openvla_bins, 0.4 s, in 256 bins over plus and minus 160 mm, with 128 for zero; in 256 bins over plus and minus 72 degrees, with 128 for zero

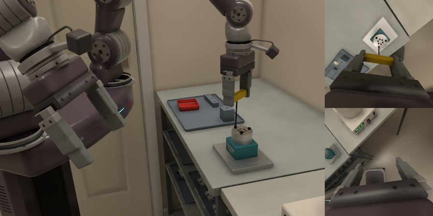R -95 47 488, 53 81 23, -33 45 -83, 94. L 205 -31 878, 6 92 38, -67 32 -67, 75. Base. Camera 503, -7 -92 -38

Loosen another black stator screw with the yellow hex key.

128 128 128 128 128 128 255 128 123 126 129 145 135 176 128 128 128
